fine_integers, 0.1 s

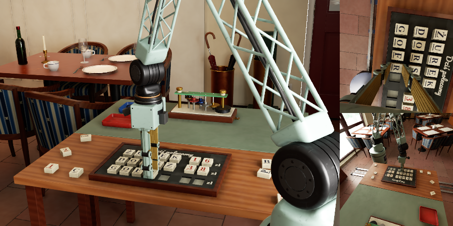R 536 -350 45, 0 1 -100, -1 -100 -1, 43. Base. Camera 79 854 690, 29 -90 -33, -95 -30 -2
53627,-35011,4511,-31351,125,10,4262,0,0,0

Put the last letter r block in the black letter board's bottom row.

53600,-34995,4544,-31352,129,11,5591,-1,0,0
